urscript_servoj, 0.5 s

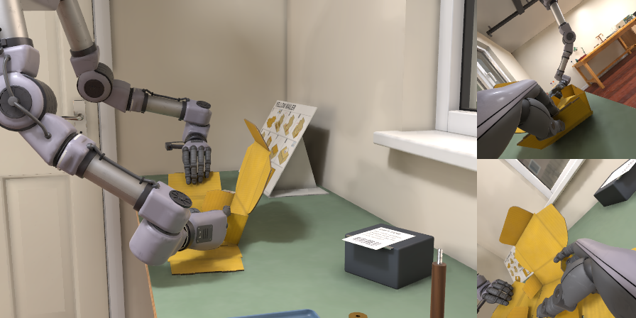R joints 3 8 55 110 -63 -32, 390 -84 878, -6 100 -7, 100 6 -8, 55, tips 17 -2 125, 25 94 127, 5 44 73, -11 40 65, -27 38 58. L joints 6 21 69 90 -94 -106, 361 222 889, -1 -55 -83, 2 83 -55, 0, tips 15 -37 125, 21 -50 125, 5 -51 125, -11 -49 122, -29 -50 109. Torso joints 724. Base. Camera 366 -1242 1180, 8 98 -16, 100 -9 -1
servoj([0.0453, 0.1406, 0.9533, 1.9194, -1.1055, -0.5627]) # right
rq_move(108) # right
set_thumb([0.017, -0.002, 0.125]) # right
set_index([0.025, 0.094, 0.127]) # right
set_middle([0.005, 0.044, 0.073]) # right
set_ring([-0.011, 0.040, 0.065]) # right
set_little([-0.027, 0.038, 0.058]) # right
servoj([0.1121, 0.3645, 1.2003, 1.5762, -1.6323, -1.8447]) # left
rq_move(255) # left
set_thumb([0.015, -0.037, 0.125]) # left
set_index([0.021, -0.050, 0.125]) # left
set_middle([0.005, -0.051, 0.125]) # left
set_ring([-0.011, -0.049, 0.122]) # left
set_little([-0.029, -0.050, 0.109]) # left
set_torso([0.724])
set_base([0.000, 0.000, 0.0000])

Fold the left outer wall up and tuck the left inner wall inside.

servoj([0.0509, 0.1399, 0.9387, 1.9188, -1.1069, -0.5664]) # right
rq_move(177) # right
set_thumb([0.015, 0.016, 0.126]) # right
set_index([0.023, 0.077, 0.127]) # right
set_middle([0.005, 0.044, 0.067]) # right
set_ring([-0.011, 0.040, 0.059]) # right
set_little([-0.027, 0.038, 0.055]) # right
servoj([0.1116, 0.3643, 1.2015, 1.5757, -1.6329, -1.8441]) # left
set_thumb([0.018, -0.057, 0.117]) # left
set_index([0.020, -0.041, 0.122]) # left
set_middle([0.005, -0.049, 0.124]) # left
set_ring([-0.011, -0.048, 0.120]) # left
set_base([0.000, 0.000, 0.0001])
